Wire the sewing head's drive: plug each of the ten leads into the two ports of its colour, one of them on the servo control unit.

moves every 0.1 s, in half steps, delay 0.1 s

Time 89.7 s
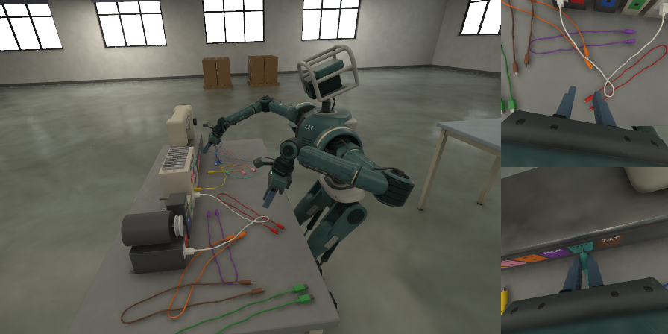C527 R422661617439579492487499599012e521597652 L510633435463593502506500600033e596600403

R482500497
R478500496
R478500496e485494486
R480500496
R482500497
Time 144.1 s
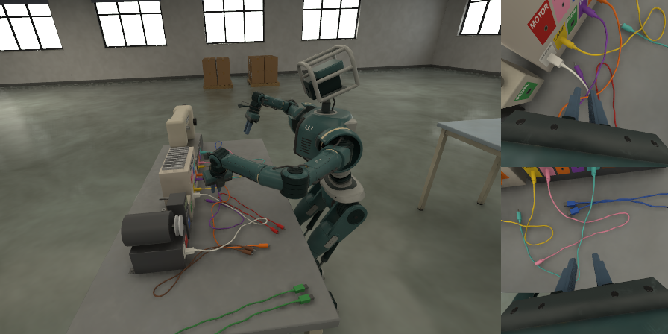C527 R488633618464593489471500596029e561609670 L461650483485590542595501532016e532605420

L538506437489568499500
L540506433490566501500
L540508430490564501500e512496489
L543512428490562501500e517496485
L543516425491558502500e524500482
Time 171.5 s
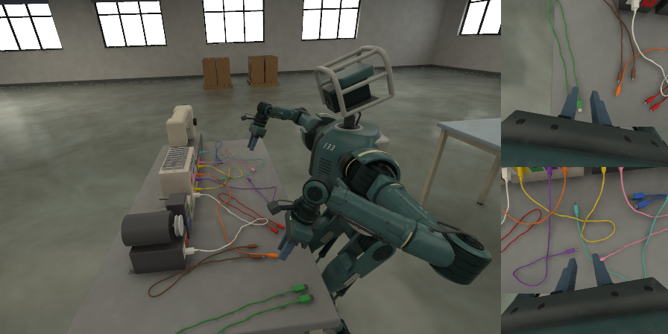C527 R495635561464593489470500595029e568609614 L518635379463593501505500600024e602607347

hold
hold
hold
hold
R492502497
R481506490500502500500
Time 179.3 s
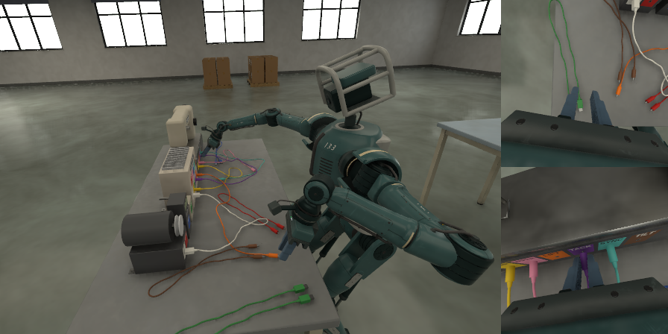C527 R422662605440580492487500599012e528603596 L518635379462593501505501600024e602606346

R468502494
hold
R472502495
R483502496
R495500497
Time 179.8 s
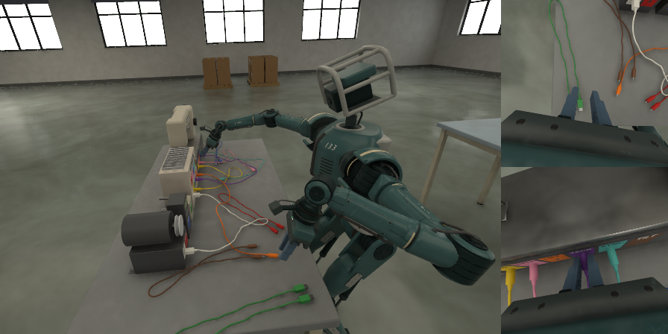C527 R421662605442581492487501599012e525604594 L519635379462593501505501600024e602606346

R495500497
R493500495
R493500495
hold
R493500495500498503517
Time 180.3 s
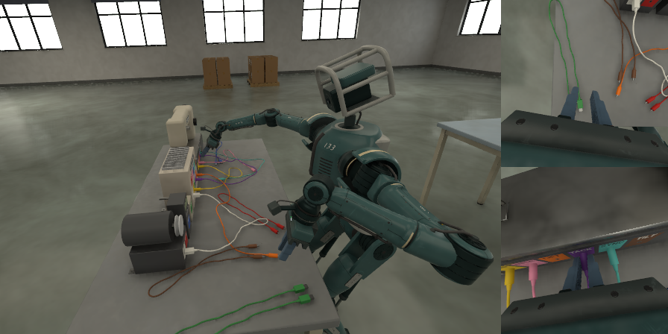C527 R421662605440580492487500599012e527603596 L518635379463593501505501600024e603606346

hold
hold
R501500502
hold
R506494500
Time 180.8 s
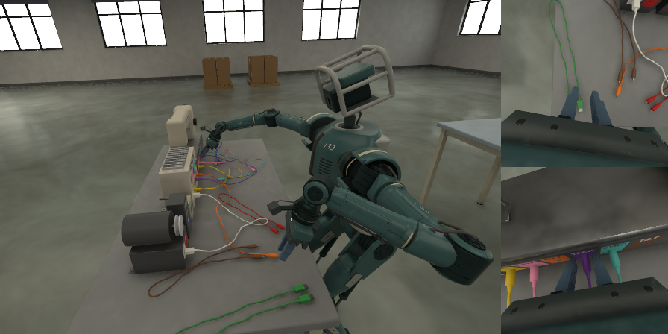C527 R421662604439579492486500599029e527603596 L518635379463593501505501600024e603606346

R513480497
R529452491500496500500
R544428480500490500516
R554410468500484500500
R560402456500480500500
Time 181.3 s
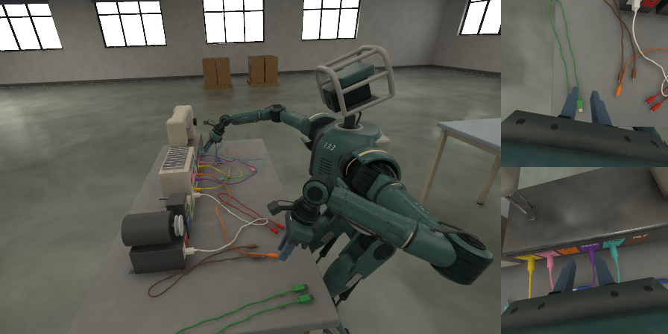C527 R428650601439579489481499598038e535599601 L518635379463593501505501600024e602606346

R560400447499476498500
R560402441499470498500
R559404437500468500500
R559406434500466500500e525484507
R558412430499464498500
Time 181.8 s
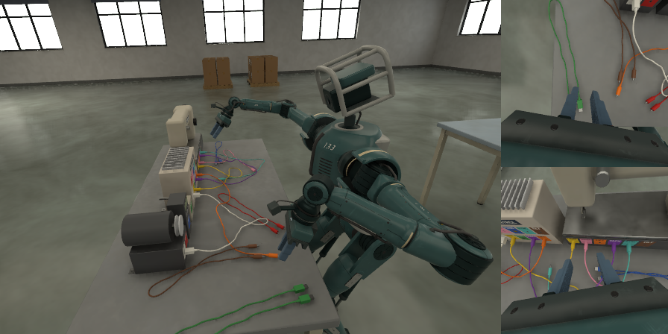C527 R445623586444579474457499591045e548596608 L518635379463593501505501600024e603606346

R557416426499462498500
R558420420500460500500
R556424416500458500500
R555432411499456498500
R553438408499456498500
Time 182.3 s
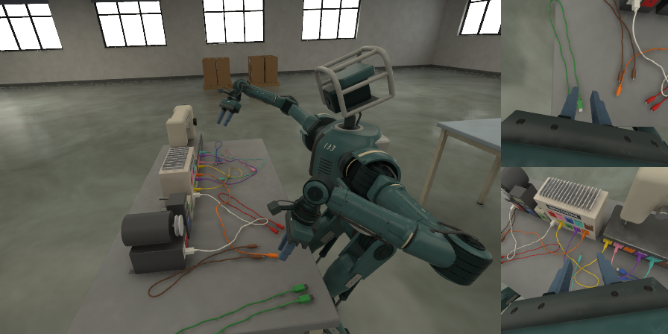C527 R461601565457579456428499569045e550591608 L518635379463593501505501600024e602607346

R551446404500456500500
R550452400500456500500e477464480
R548462397500456500500e475462477
R546468395500456500500
R545478394499456498500
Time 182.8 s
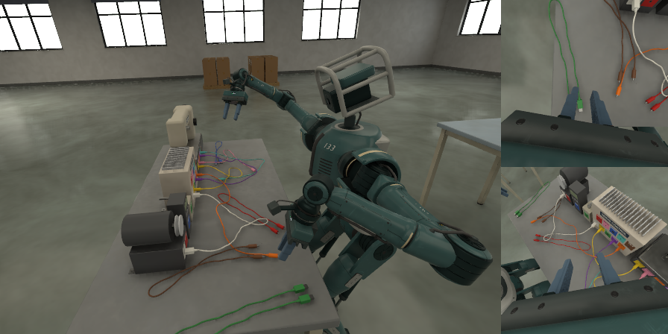C527 R475588538478579443406499534045e544583603 L518635379463593501505501600024e602607346

R544486392499456498500
R541496389500456500500e459470459
R540504391500456500500e456470453
R537510390500458500500
R534518393498458501500
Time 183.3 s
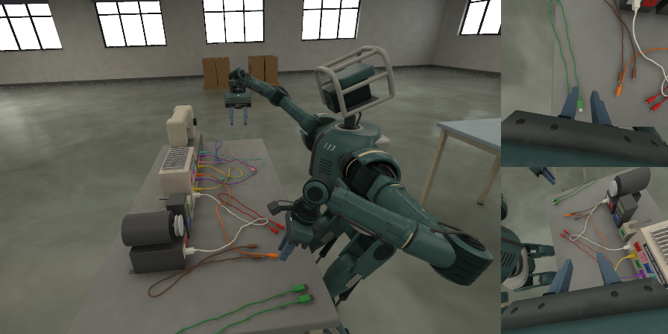C527 R486586508504579439400500493045e533575592 L518635379463593501505501600024e602607346

R532530394497458500500
R529538394499458498500e445494431
R526546397500460500500e447496424
R526554400500462500500e447506422
R524564407500462500500e449516417
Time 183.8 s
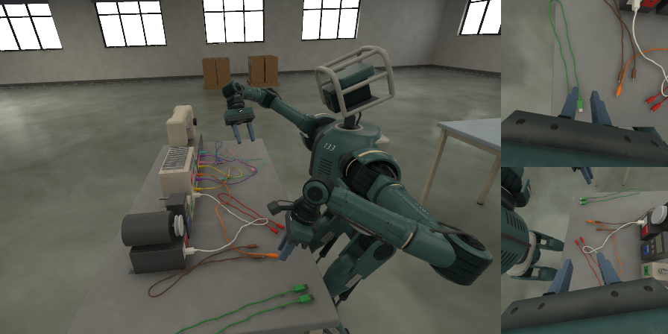C527 R495596479528579446411500455045e518572574 L518635379463593501505501600024e602607346

R521570409498464501500
R520578413498466501500
R519582416500466500500
R516588419500468500500
R515594423500472500500
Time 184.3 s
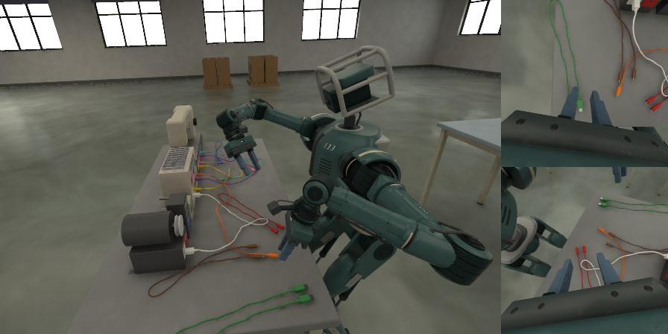C527 R501617455545579458432500427045e505580550 L518635379463593501505501600024e602607346

R513598427500474500500e484548410
R511598431500478500500e491550412
R508592440498482501500e498550425
R507582451498486501500
R505564463500492500500
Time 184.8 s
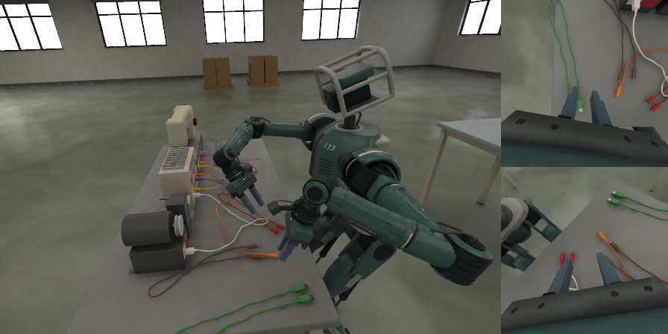C527 R504643436553579469450500414045e501594526 L518635379463593501505501600024e602607346

R503546476
R501526486
R498510494500500503500
R499502498
R500500500500500500500
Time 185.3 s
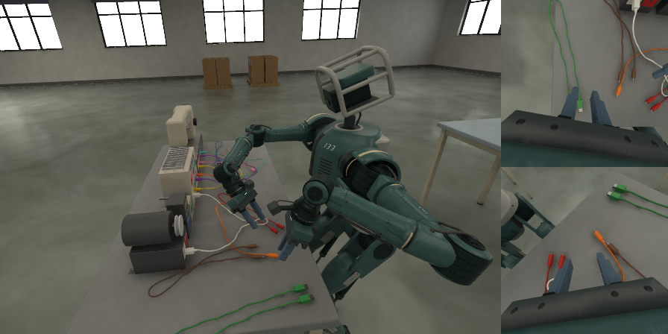C527 R505652431554579471452500412045e502601517 L518635379463593501505501600024e602607346

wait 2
B505500500
B517500500
B530500500
B537500500
B532500500
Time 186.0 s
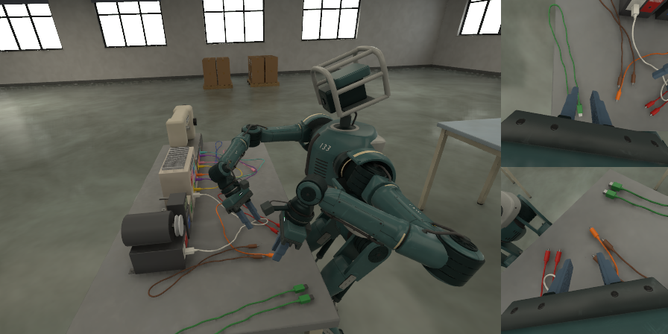C527 R498652430554579471452500412045e495601517 L512635378462593501505501600024e596607345

B517500500
hold
hold
hold
hold
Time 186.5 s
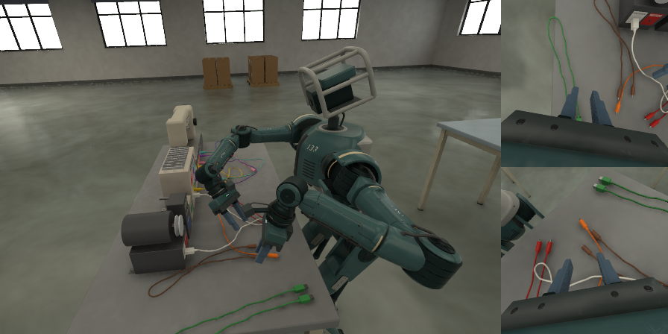C527 R490652429554579471452500412045e486601516 L503635377463593501505501600024e587607344

hold
hold
R499530498
R500556497
R500552497
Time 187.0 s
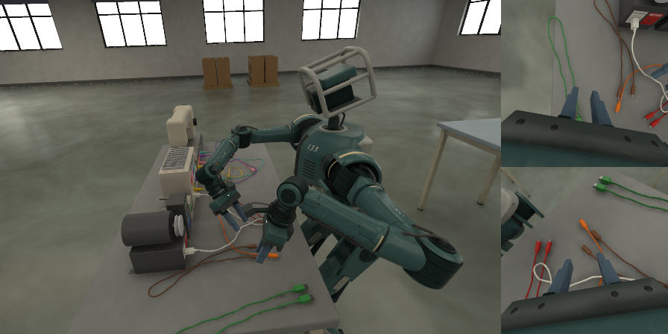C527 R490657429554579471452500412045e487604515 L503635377463593501505501600024e587607344

R499534498
R500518500
R500510500
hold
R500500500500498500500
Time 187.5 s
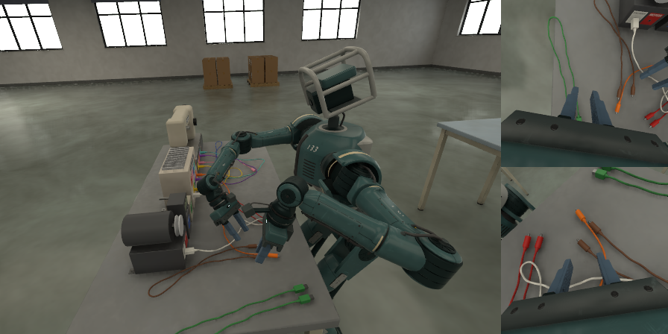C527 R490663429554579471452500412045e487607514 L503635377463593501505501600024e587607344

hold
R500500500
R502500499
R509502495
R520506490
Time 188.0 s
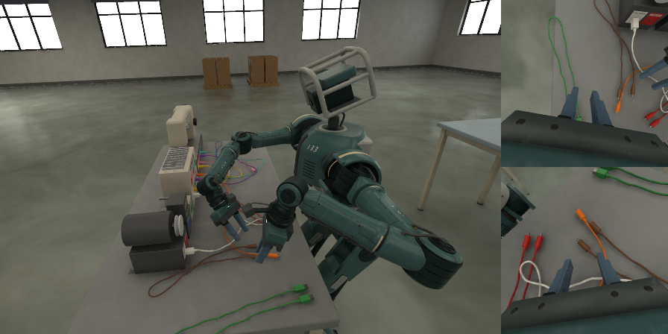C527 R490663428554579471453500412045e487607514 L503635377463593501505501600024e587607344

R534514481
R543520476
R535530480
R521534487
R509526495
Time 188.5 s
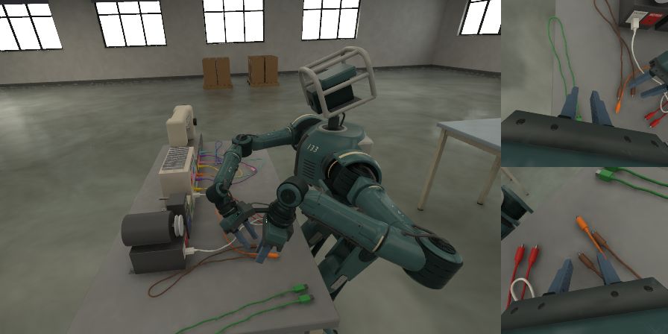C527 R499669424554579471453500412045e488609511 L503635377463593501505501600024e587607344

R504514499500500500460
R500506500500500500460
R499502498500500500460
hold
hold
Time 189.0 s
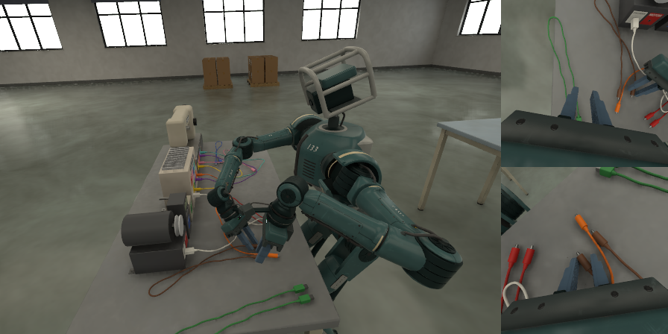C527 R499671423555579471453500412019e488612510 L503635377463593501505501600024e587607344

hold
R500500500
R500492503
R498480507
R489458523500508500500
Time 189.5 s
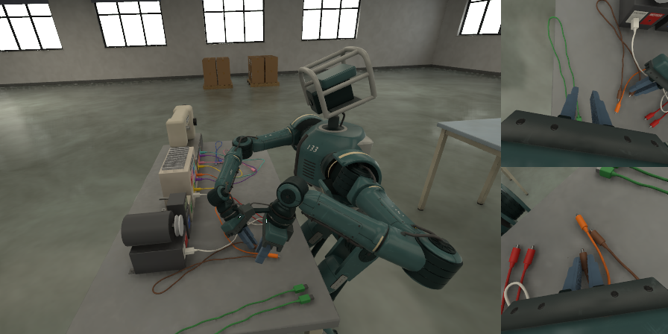C527 R499670424554579471453500412012e488611510 L503635377463593501505501600024e587607344

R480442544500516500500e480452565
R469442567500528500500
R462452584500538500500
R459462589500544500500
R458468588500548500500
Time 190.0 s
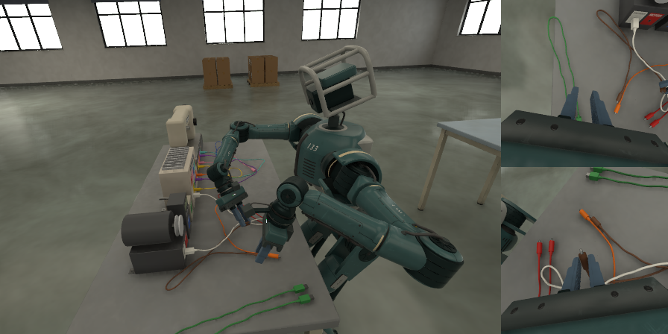C527 R492657440545579459433500426015e484600531 L503635377463593501505501600024e587606344

R461476585499552498500e522460616
R459482584499554498500
R461484583502556499500
R461486583502558499500
R461488583500558500500
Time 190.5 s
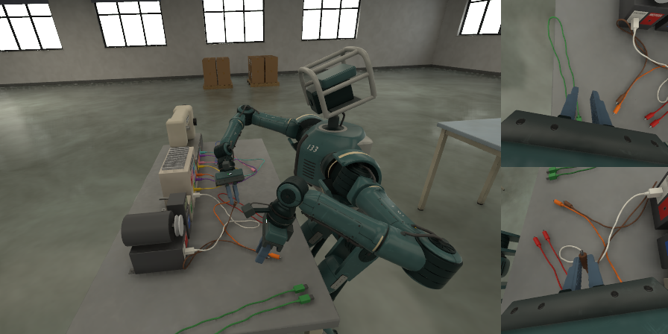C527 R480651463519579441405500469012e491590563 L503635377463593501505501600024e587607344

R459490581500558500500
R459490581502560499500e556452557
R461490583502562499500e556460552
R461490583500562500500e552488553
R461494583500562500500e549518561
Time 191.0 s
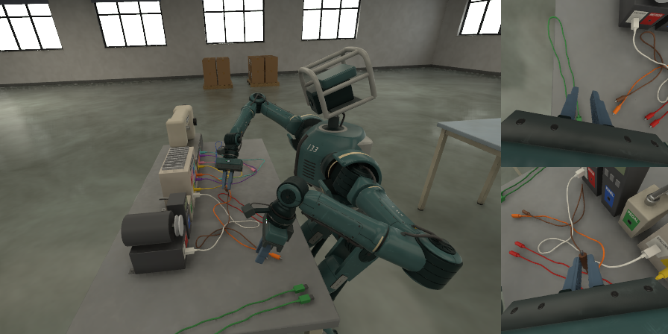C527 R470648486484579440403500526012e506580582 L503635377463593501505501600024e587607344

R459494587502562499500e543538555
R458492588502562499500e541534547
R457492591500562500500
R459492592500560500500
R457492594500558500500
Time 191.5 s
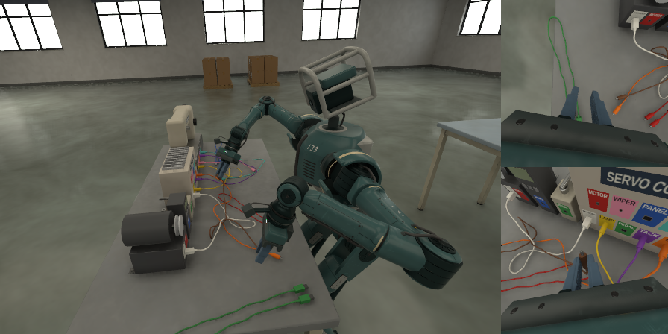C527 R458646510454579459433500575012e518587596 L503635377463593501505501600024e587607344

R456490595501556502500
R456488598503552500500
R453490598502546499500
R449494587500538500500
R447500573500528500500
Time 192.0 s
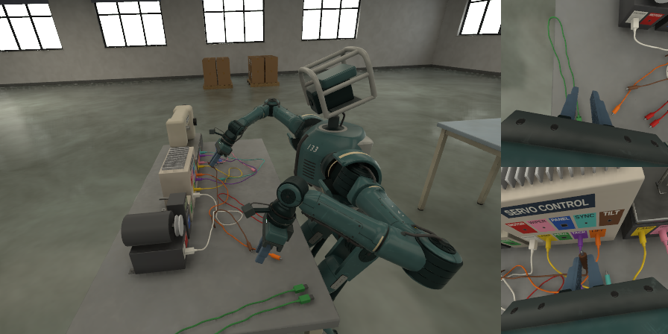C527 R444643538440579487479500598012e526591602 L503635377463593501505501600024e587607344

R452504545500516500500
R460506522501508502500
R475506508
R489502502
R496500498
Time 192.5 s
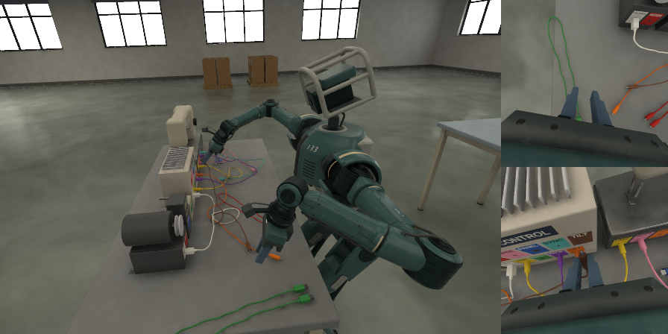C527 R435644545439579493487499599012e524591601 L503635377463593501505501600024e587607344

R499500498
hold
hold
hold
hold
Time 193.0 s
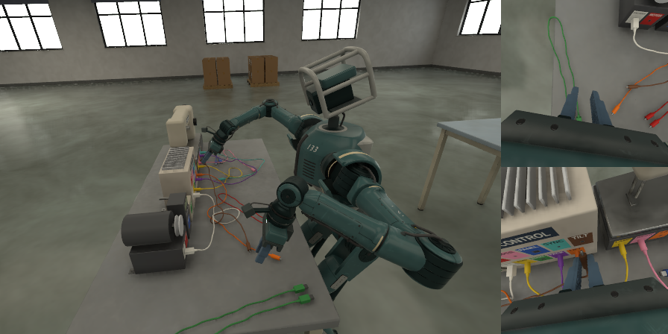C527 R435644545438578492487499599012e523591601 L503635377463593501505501600024e587607344

hold
R501492502
R505484506
R524486527
R548498551
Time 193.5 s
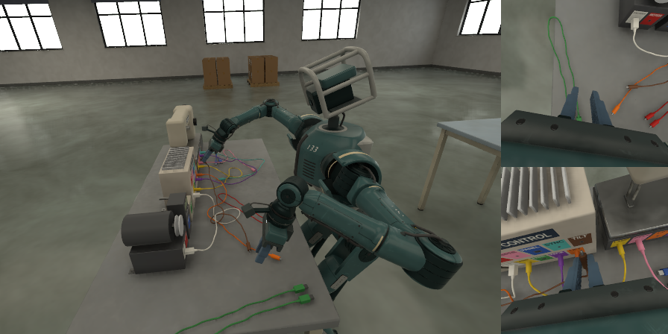C527 R436642546438578492487499599012e524591601 L503635377463593501505501600024e587607344

R568524574
R578548586
R579564587
R573570580
R557578562
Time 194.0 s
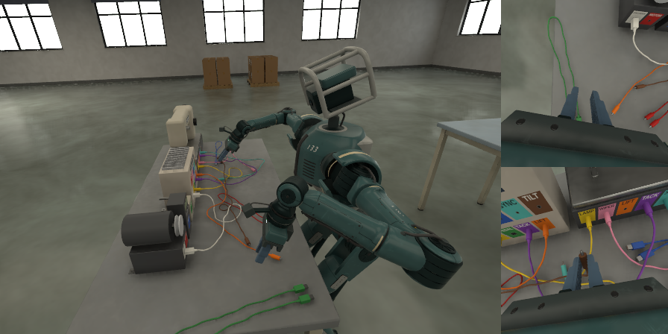C527 R455653567438578492487500599012e550607611 L503635377463593501505501600024e587607344

R541580544
R524566527
R512550514e506490500
R504534505
R504526502
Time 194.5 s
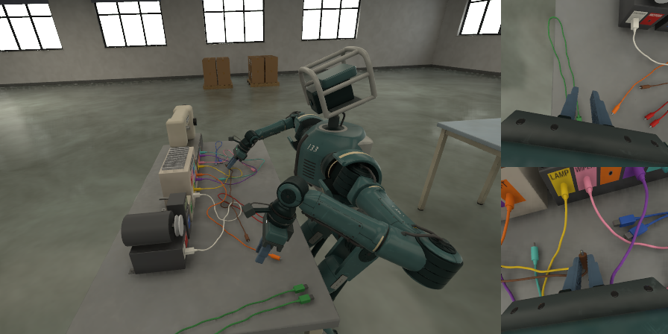C527 R463668575436577492487499599012e564612612 L503635377462593501505500600024e587606344

hold
hold
hold
R507524502501502492510
R507524502501502492505
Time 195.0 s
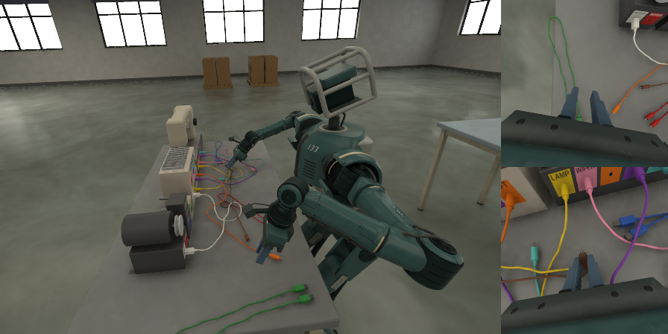C527 R464670576438578492487499599019e564612612 L503635377463593501505501600024e587607344

hold
hold
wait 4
R502506499
hold
hold
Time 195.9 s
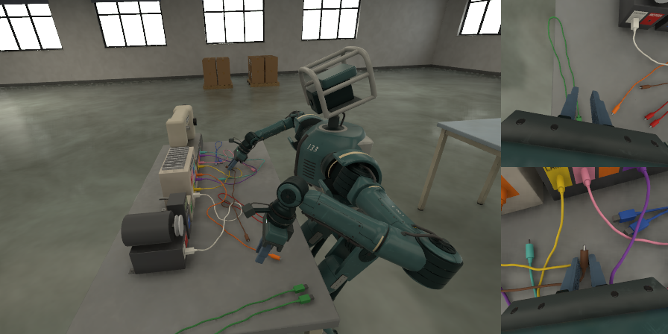C527 R464670576438578493487499599018e564612612 L503635377463593501505501600024e587607344

hold
R499504498499502498507
R499504498499506498500
R497500500499514498500
R494498502499520498500
R491496502499520498500
R493494501500516500500
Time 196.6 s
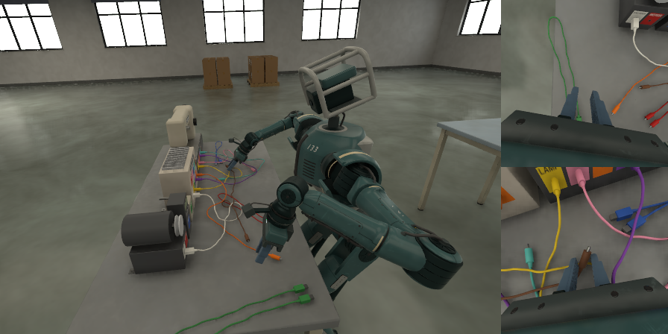C527 R463670576438579499498500600025e561611612 L503635377463593501505501600024e587607344

R497494500500510500500
R499498498500504500490
R497498500500502500490
R500500500500500500490
R500500500500500500492
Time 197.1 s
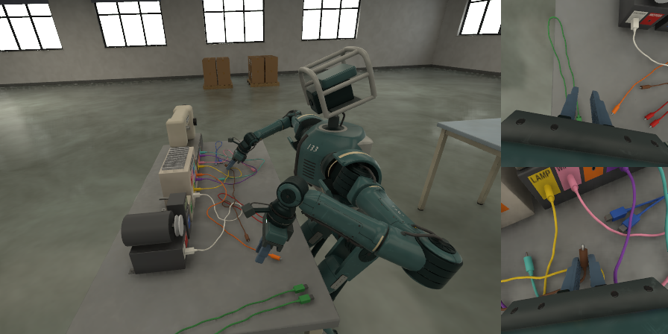C527 R462669576438579503505500600015e559610612 L503635377463593501505501600024e587607344

R500500500500500500493
R500500500500500500494
R500498500500500500494
R500492500
R499480498
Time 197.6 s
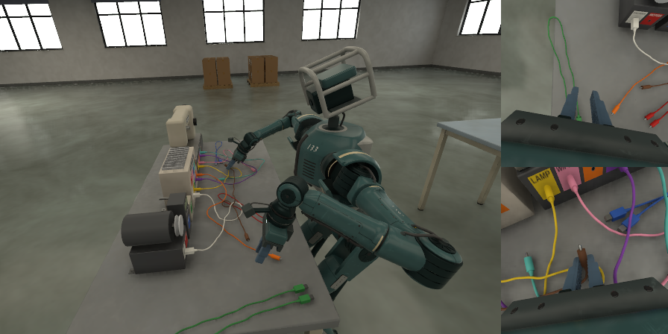C527 R462669576438579503505500600012e560610612 L503635377463593501505501600024e587607344

R492452488500498500500
R483428475500494500500
R466422450500490500500
R451428426500486500500
R442440413500484500500
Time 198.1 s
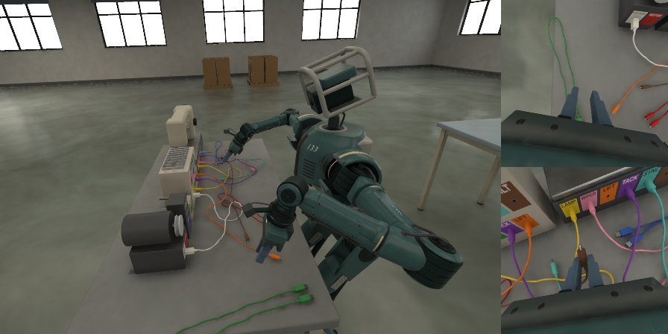C527 R455651565438579499498500600012e549606611 L503635377463593501505501600024e587607344

R439452410500484500500
R438466421500486500500
R440478438500490500500
R447492461
R459504480498498501500
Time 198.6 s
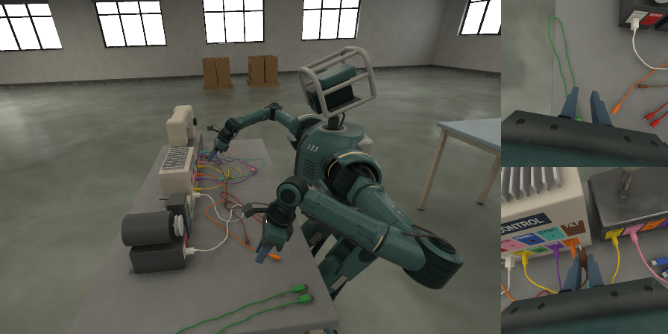C527 R439643547439579493487499599012e526596603 L503635377463593501505501600024e587607344

R476508494
R489504499
hold
hold
hold
hold
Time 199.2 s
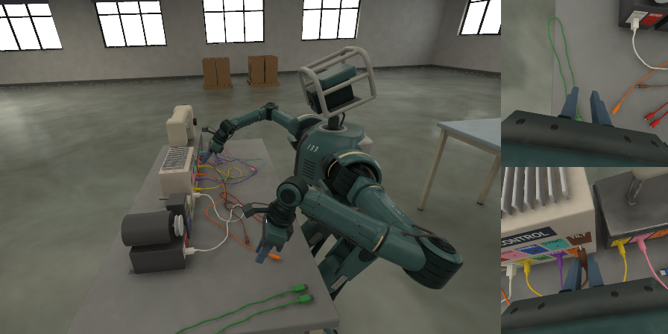C527 R436644546439579492487500599012e524596602 L503635377463593501505501600024e587607344

R510500502
R523502501
R549506495502508496500
R572512488502518487500
R580516470499530477500e484482488
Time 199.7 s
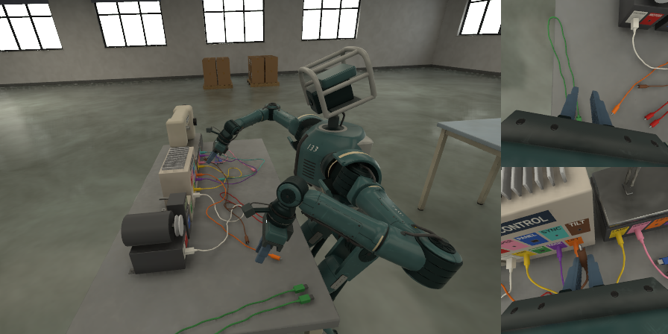C527 R443645545440580495491500600012e526597603 L503635377463593501505501600024e587607344

R575520452498542470500
R569522445497550463500
R567522446493552461500
R566524447488552462500
R564528449485552465500
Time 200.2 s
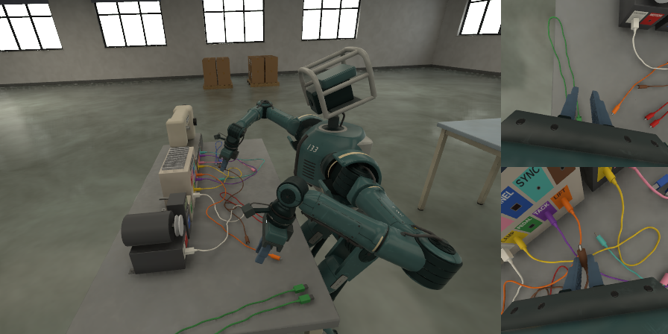C527 R465651531472596511538500593012e512591593 L503635377463593501505501600024e587607344

R560540450482552468500
R555550454479548470500
R546562465482540476500
R533566474485530483500e490522495
R520558483489518491500
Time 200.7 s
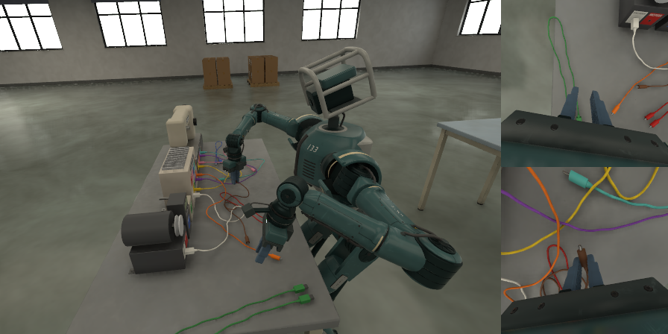C527 R479666520500600501572499570012e506596588 L503635377463593501505501600024e587607344

R511544491495508497500
R504526499
R500512500500500500517
hold
hold
